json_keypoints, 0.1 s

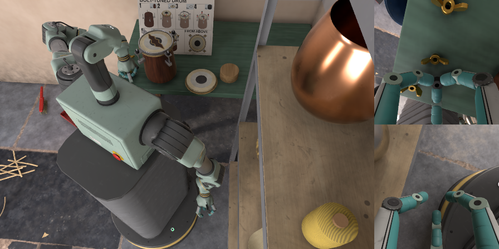R 88 -314 333, -34 -25 -91, -28 95 -15, 36, tips 0 -26 146, 22 13 147, -22 13 147. L 386 370 766, -1 1 -100, 99 -15 -1, 13, tips 0 15 132, 12 -7 132, -13 -7 132. Base. Camera -224 -482 1839, 42 33 -85, 56 -83 -4
{"right": {"points": [128.4, -284.3, 442.1, 95.7, -340.3, 337.4, 80.1, -287.6, 328.9], "thumb": [0.0, -25.7, 146.4], "index": [22.3, 12.9, 146.7], "middle": [-22.5, 12.9, 146.7]}, "left": {"points": [387.0, 369.4, 885.9, 402.5, 367.5, 765.8, 370.0, 372.5, 766.1], "thumb": [0.0, 15.5, 131.6], "index": [12.0, -6.7, 131.8], "middle": [-12.5, -6.7, 131.6]}, "base": [0.0, 0.0, 0.000]}

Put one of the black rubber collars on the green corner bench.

{"right": {"points": [128.3, -284.3, 442.2, 95.8, -340.4, 337.4, 80.1, -287.5, 328.8], "thumb": [0.0, -25.7, 147.0], "index": [23.0, 13.0, 146.6], "middle": [-22.0, 13.0, 146.6]}, "left": {"points": [386.1, 369.5, 879.8, 395.9, 368.7, 759.8, 376.1, 371.7, 759.9], "thumb": [0.0, 12.0, 129.6], "index": [7.2, -4.5, 129.2], "middle": [-7.6, -3.9, 128.5]}, "base": [0.0, 0.1, 0.000]}
